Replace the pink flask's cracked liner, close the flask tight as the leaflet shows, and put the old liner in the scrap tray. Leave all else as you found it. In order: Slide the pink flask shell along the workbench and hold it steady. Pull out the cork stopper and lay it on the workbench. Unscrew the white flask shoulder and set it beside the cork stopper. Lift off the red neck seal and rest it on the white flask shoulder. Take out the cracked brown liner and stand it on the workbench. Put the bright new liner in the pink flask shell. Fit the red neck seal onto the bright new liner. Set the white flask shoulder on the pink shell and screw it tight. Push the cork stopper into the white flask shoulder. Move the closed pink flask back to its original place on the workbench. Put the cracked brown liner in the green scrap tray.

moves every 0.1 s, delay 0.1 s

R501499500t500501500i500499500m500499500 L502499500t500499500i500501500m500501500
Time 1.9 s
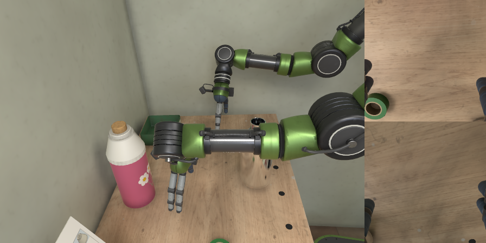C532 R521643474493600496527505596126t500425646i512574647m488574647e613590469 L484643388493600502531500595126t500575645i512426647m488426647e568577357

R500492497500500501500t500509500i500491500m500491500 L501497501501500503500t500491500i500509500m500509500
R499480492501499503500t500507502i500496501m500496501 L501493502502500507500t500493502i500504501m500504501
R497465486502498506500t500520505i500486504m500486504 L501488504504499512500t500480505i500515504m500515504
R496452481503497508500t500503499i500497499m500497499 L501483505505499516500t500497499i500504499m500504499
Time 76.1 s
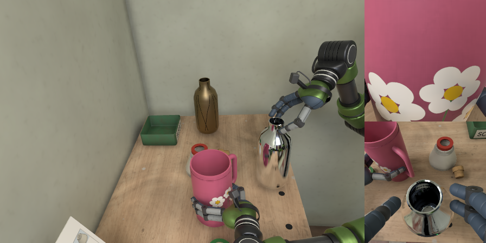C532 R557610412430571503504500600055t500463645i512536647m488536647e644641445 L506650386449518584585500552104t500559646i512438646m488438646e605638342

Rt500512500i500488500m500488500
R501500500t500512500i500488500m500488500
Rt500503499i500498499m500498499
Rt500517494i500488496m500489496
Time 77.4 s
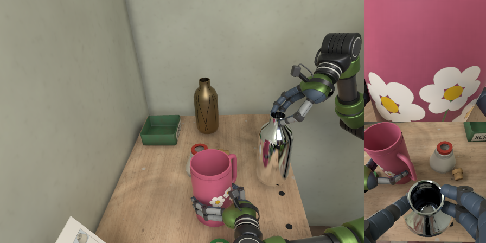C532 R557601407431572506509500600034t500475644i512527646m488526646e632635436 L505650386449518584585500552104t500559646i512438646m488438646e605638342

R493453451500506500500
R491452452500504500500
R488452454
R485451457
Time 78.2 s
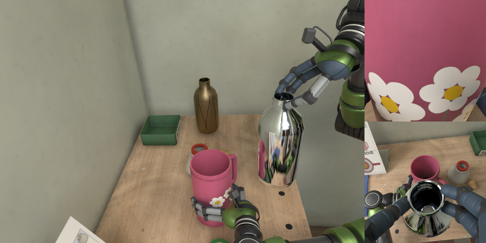C532 R546568376432572511515499599034t500475644i512527646m488526646e608606405 L505650386449518584585500552104t500559646i512438646m488438646e605638342

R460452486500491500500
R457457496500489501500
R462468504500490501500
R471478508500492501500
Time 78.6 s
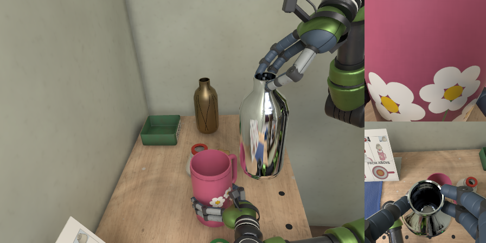C532 R531552370431573504504498600034t500475644i512527646m488526646e596589405 L505650386449518584585500552104t500559646i512438646m488438646e605638342

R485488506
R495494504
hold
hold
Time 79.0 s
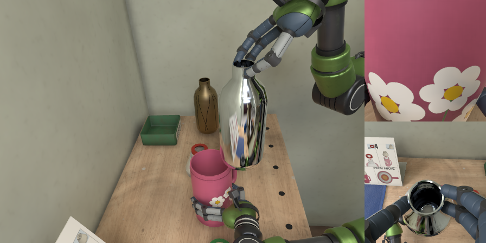C532 R525548372431572501499498600034t500475644i512527646m488526646e593586407 L505650386449518584585500552104t500559646i512438646m488438646e605638342

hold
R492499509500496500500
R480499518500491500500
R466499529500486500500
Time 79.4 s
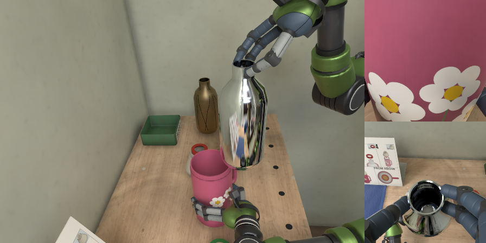C532 R524548373431572499497498600034t500475644i512527646m488526646e591586410 L506650386449518584585500552104t500559646i512438646m488438646e605638342

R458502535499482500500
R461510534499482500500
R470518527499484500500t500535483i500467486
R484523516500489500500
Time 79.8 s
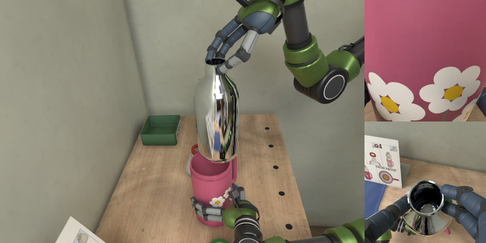C532 R510550384433573485477498597034t500475644i512527646m488526646e583585425 L505650386449518584585500552104t500559646i512438646m488438646e605638342

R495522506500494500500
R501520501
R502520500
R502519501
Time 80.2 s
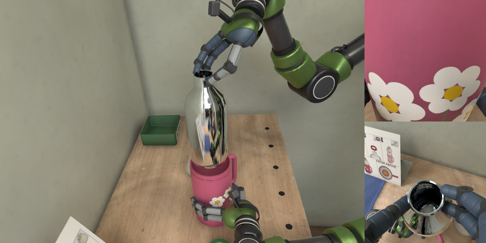C532 R507559386434573480469498595034t500475644i512527646m488526646e585590428 L506650386449518584585500552104t500559646i512438646m488438646e605638342

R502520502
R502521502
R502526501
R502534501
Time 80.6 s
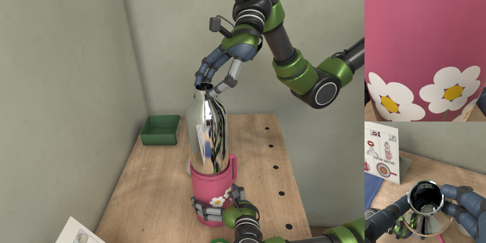C532 R507567386434573480469498595034t500475644i512527646m488526646e588596429 L505650386449518584585500552104t500559646i512438646m488438646e605638342

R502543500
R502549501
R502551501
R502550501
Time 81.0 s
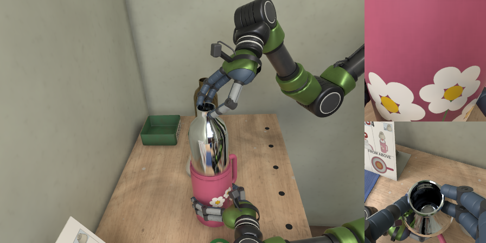C532 R507582386434573480469498595034t500475644i512527646m488526646e595607431 L505650386449518584585500552104t500559646i512438646m488438646e605638342

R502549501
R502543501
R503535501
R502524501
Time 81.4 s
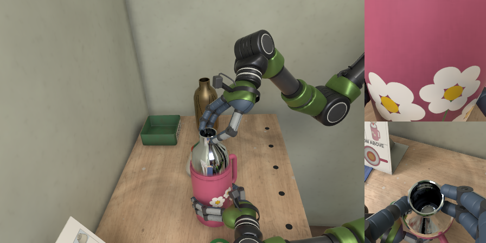C532 R507599386434573480469498595034t500475644i512527646m488526646e602615433 L505650386449518584585500552104t500559646i512438646m488438646e605638342

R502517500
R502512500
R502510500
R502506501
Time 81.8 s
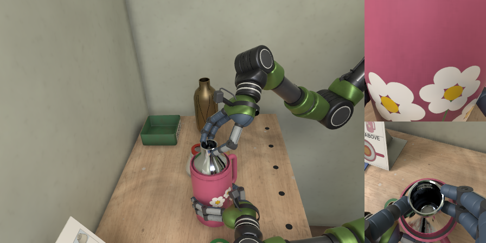C532 R507606386434573480469498595034t500475644i512527646m488526646e604618434 L505650386449518584585500552104t500559646i512438646m488438646e605638342

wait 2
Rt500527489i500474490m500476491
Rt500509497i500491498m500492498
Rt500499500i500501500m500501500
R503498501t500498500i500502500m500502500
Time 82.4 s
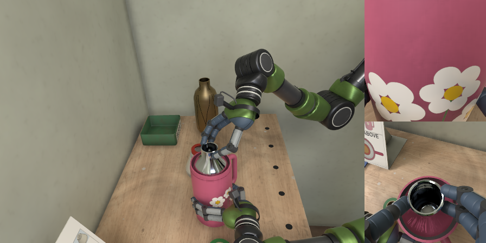C532 R507607386434573480469498595037t500473644i512528647m488526646e605618434 L506650386449518584585500552104t500559646i512438646m488438646e605638342

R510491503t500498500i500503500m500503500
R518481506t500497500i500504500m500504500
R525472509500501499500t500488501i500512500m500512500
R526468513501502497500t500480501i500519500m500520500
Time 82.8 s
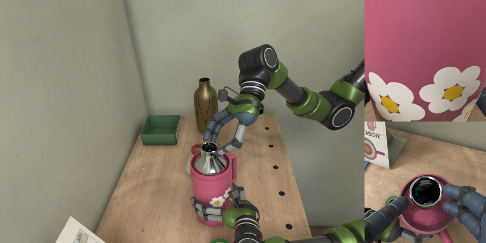C532 R512602387434573480470498595048t500468645i512534647m488532646e605618434 L506650386449518584585500552104t500559646i512438646m488438646e605638342

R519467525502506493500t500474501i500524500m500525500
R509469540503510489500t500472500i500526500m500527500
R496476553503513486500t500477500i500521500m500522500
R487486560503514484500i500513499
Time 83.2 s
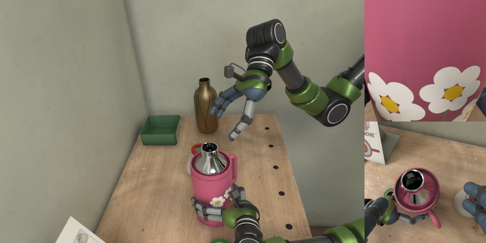C532 R516592399441580489479498598110t500436646i512563647m488563647e599613436 L506650386449518584585500552104t500559646i512438646m488438646e605638342

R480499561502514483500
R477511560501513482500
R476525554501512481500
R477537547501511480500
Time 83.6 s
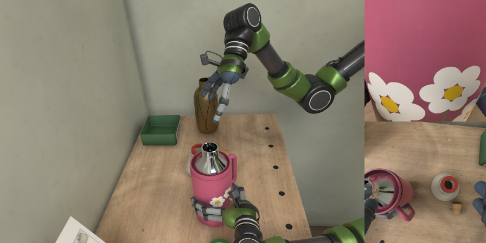C532 R508595420459591498495499600122t500430646i512569647m488569647e590605445 L505650386449518584585500552104t500559646i512438646m488438646e605638342

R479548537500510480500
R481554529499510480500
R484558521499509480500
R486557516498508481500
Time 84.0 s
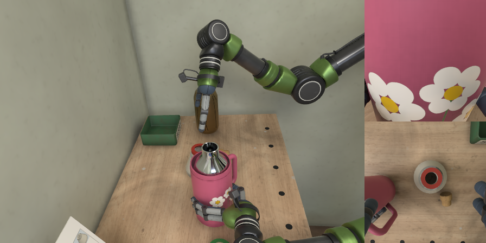C532 R501613431484599501507500600122t500430646i512569646m488569647e587600451 L506650386449518584585500552104t500559646i512438646m488438646e605638342

R490547510498505485500
R494534507499504489500
R498518503499502494500
R500508502
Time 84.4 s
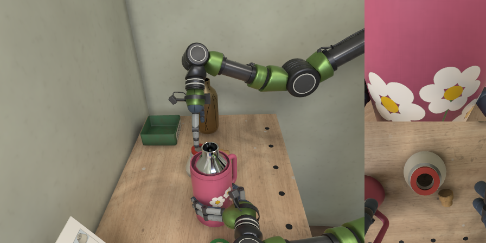C532 R498628434500600500512500599122t500430646i512569646m488569647e584595452 L505650386449518584585500552104t500559646i512438646m488438646e605638342

R501501501500500500500
hold
hold
R501507500t500504500i500495500m500496500
R501515499t500512500i500488500m500488500
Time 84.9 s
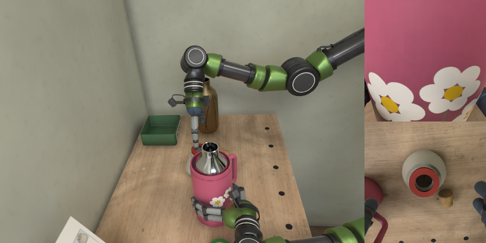C532 R498628434500600500512500599122t500430646i512569647m488569647e584595453 L506650386449518584585500552104t500559646i512438646m488438646e605638342

R501525499i500488500
R501528500t500511500i500488500m500489500
R501528500t500511500i500488500m500489500
R501524500t500511500i500488500m500489500
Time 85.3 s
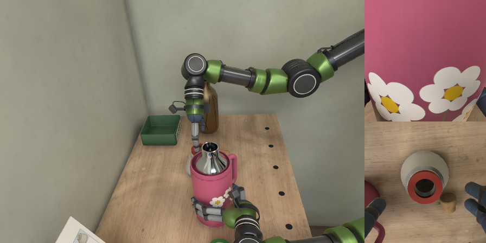C532 R498637434500600500512500599094t500443646i512554647m488555647e585597452 L506650386449518584585500552104t500559646i512438646m488438646e605638342

R502518500t500511500i500488500m500489500
R502514500t500511500i500488500m500489500
R502508501t500511500i500489500m500488500
Rt500510500i500495500m500495500 Lt500456496m500540500
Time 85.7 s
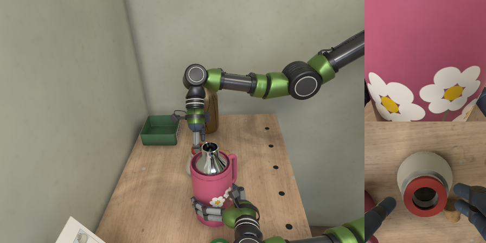C532 R498643434500600500512500599066t500457646i512540647m488542647e586599452 L506650386449518584585500552104t500559646i512438646m488438646e605638342

R501500501t500505500i500496500m500495500
Rt500503499i500497499
Rt500510498i500490499m500490499
R501497500t500514497i500488498m500488498
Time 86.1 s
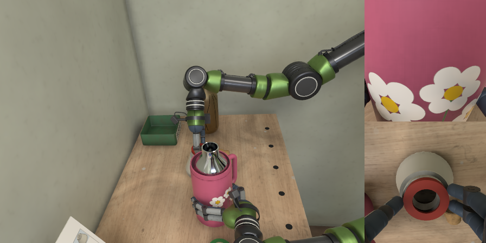C532 R498644434500600500512500599054t500464645i512535646m488536647e586599452 L506650386449518584585500552104t500559646i512438646m488438646e605638342

R502489500500500501500t500511498i500490499m500491498
R502478500t500508499i500492499m500493499
R504464497500502502500t500503500i500496500m500496500
R505452493500503503500t500501500i500498500m500498500
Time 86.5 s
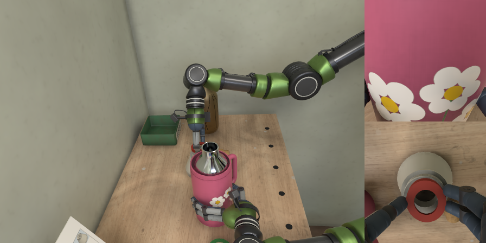C532 R498640434499600500512500599043t500470645i512529646m488530646e586599452 L506650386449518584585500552104t500559646i512438646m488438646e605638342

R507444487500504504500t500499500i500499500m500499500
R509441483500504504500t500502500i500498500m500498500
R511441479500503503500t500502500
R512442475501502502500t500501500i500499500m500499500
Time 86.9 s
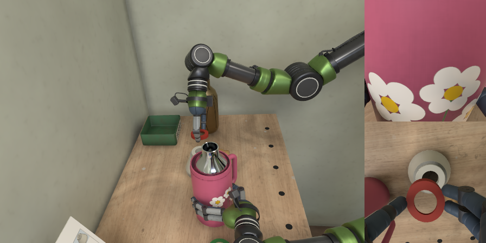C532 R500621429495600501517500599044t500469645i512529646m488530646e585598449 L506650386449518584585500552104t500559646i512438646m488438646e605638342

R512445471
R513448467500501501500
R514453461500500500500
R515459456499499499500t500501500
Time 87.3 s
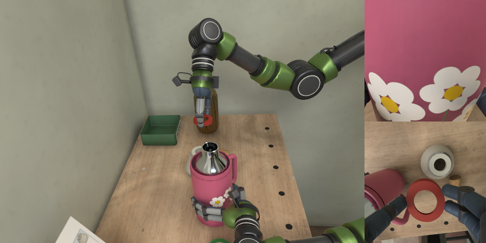C532 R504602419493600501519500598044t500468645i512529646m488530647e583592443 L506650386449518584585500552104t500559645i512438646m488438646e605638342

R515470450499498498500
R515483445499498497500
R514498444499497497500
R512509447499496496500
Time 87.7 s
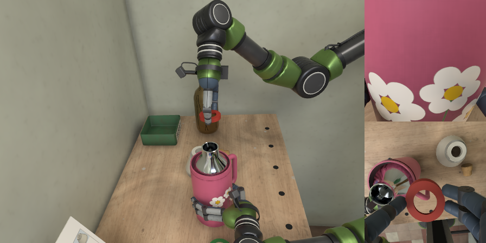C532 R509592400495600501517500599045t500468645i512529646m488530647e582587432 L506650386449518584585500552104t500559645i512438646m488438646e605638342

R510513458499496497500
R507512471
R505507485500499499500
hold
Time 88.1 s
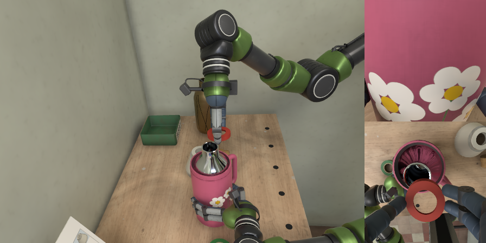C532 R511596386499600500513500599045t500468645i512529646m488530647e584587426 L505650386449518584585500552104t500559646i512438646m488438646e605638342

hold
R501499501499500500500
hold
hold
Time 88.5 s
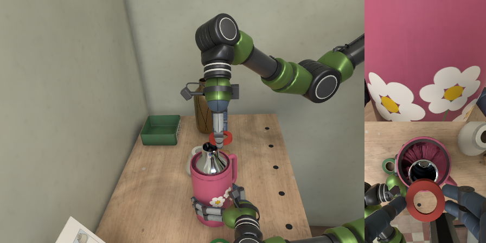C532 R512597385499600500512500599045t500468645i512529646m488530647e584587426 L506650386449518584585500552104t500559646i512438646m488438646e605638342

R491504502
R482509503
R481514503
R487516502500500500500
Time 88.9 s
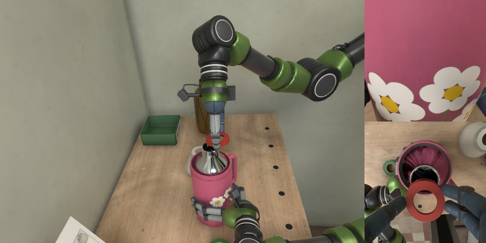C532 R508599386500600500512501599045t500468645i512529646m488530647e582584427 L506650386449518584585500552104t500559645i512438646m488438646e605638342

R495515502
R499513501
hold
R502504501
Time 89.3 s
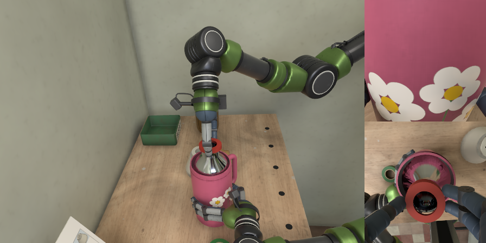C532 R505604386500600500512500599045t500468645i512529646m488530647e583584427 L506650386449518584585500552104t500559646i512438646m488438646e605638342

hold
hold
hold
Rt500501500i500499500m500499500
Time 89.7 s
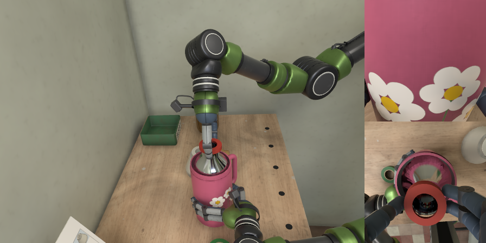C532 R505604386500600500512501599045t500467645i512529646m488530647e583585427 L505650386449518584585500552104t500559646i512438646m488438646e605638342

R502499501t500501500i500499500m500501500
Rt500499500i500502500m500502500
R502498501t500497500i500503500m500503500
R501492501t500496500i500505500m500504500
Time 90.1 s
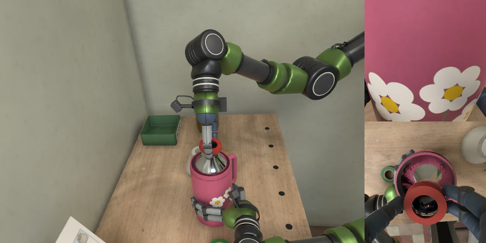C532 R505605386500600500512500599047t500466645i512530646m488532647e583585427 L505650386449518584585500552104t500559646i512438646m488438646e605638342

R501484501t500492500i500510500m500508500
R501474501501499500500t500485500i500517500m500515500
R502471501t500479500i500523500m500522500
R502473501t500478500i500524500m500523500
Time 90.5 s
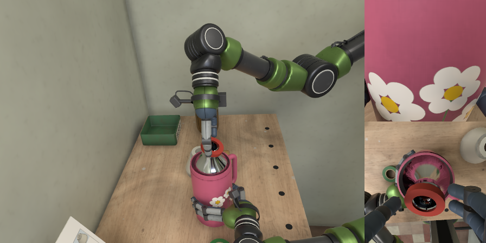C532 R505599386500600500512500599071t500455646i512543647m488543647e581580427 L506650386449518584585500552104t500559646i512438646m488438646e605638342

R502480501
R502488501
hold
R502498501
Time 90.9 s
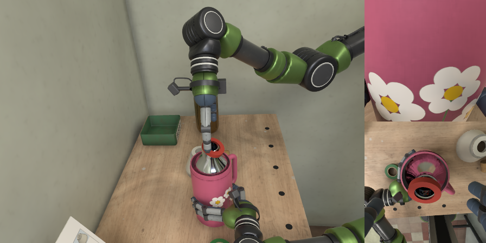C532 R505592386500600501512499599109t500437646i512562647m488562647e580577426 L506650386449518584585500552104t500559646i512438646m488438646e605638342

hold
hold
R505501500502500504500t500508500i500492500m500492500
R508504498504500508500t500511500i500488500m500489500
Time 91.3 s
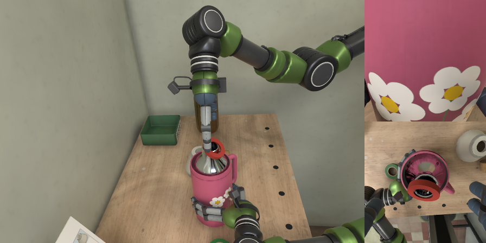C532 R505592386500600501512499599109t500436646i512563647m488562647e581578426 L506650386449518584585500552104t500559646i512438646m488438646e605638342

R512508496506499514500t500511500i500489500m500489500
R513509495508499517500t500503500i500498500m500498500
R514511494509500519500t500518499i500487500m500487500
R513512495509500519500t500502500i500499500m500499500
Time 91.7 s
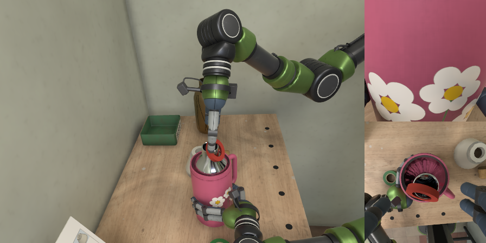C532 R508595385483598508511494599088t500447646i512552647m488552647e587590422 L506650386449518584585500552104t500559646i512438646m488438646e605638342

R510513497509501518500t500517499i500486500m500486500
R506513499508501516500t500495500i500502500m500502500
R502512501506501512500
R499511503504500507500
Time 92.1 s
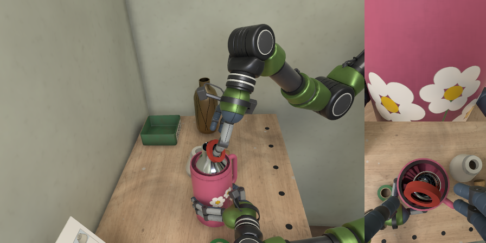C532 R510600383463591518514487598070t500457646i512544647m488544647e595601419 L506650386449518584585500552104t500559646i512438646m488438646e605638342

R496511504
R495512504
R497509503
hold
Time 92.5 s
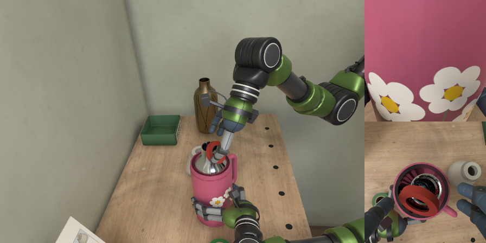C532 R509604385460589520515485598080t500451646i512548647m488548647e596604420 L505650386449518584585500552104t500559645i512438646m488438646e605638342

hold
hold
R502500500500503504500t500496500i500504500m500504500
R503500499501507508500
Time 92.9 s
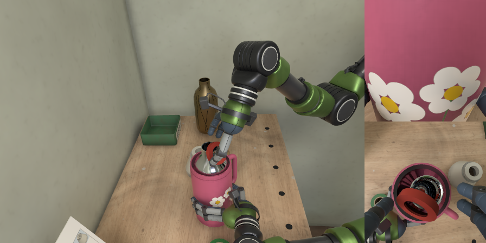C532 R508605385459589520515485598080t500451646i512548647m488548647e597604420 L506650386449518584585500552104t500559646i512438646m488438646e605638342

R504502497502511512500
R504502496503513515500
R504503496504514516500
R504502496504515517500
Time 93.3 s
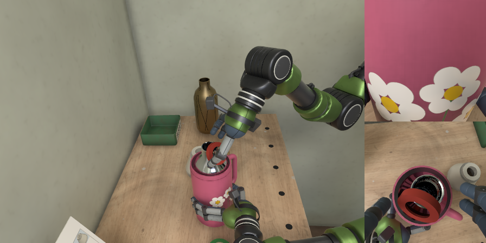C532 R509605384450582528530486594087t500447646i512552647m488551647e603610418 L506650386449518584585500552104t500559645i512438646m488438646e605638342

R504503496504515517500
R504503496504515517500
R504503496504515517500
R503504496504515517500
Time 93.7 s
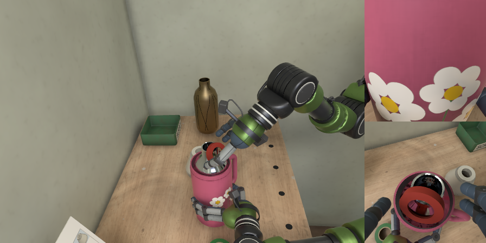C532 R510606382441569542549489586087t500447646i512552647m488551647e611615414 L506650386449518584585500552104t500559646i512438646m488438646e605638342

R503503496504515517500
R503503496504514516500
R503502497503512513500
R503501498502508510500
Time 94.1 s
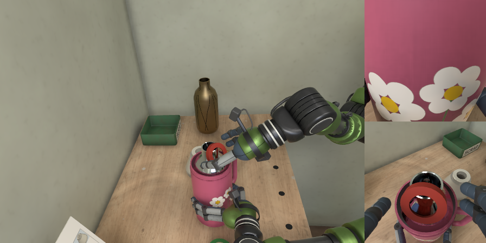C532 R510607381438555556565497576087t500447646i512552647m488551647e616617411 L506650386449518584585500552104t500559646i512438646m488438646e605638342

R502500500501505506500
hold
hold
hold
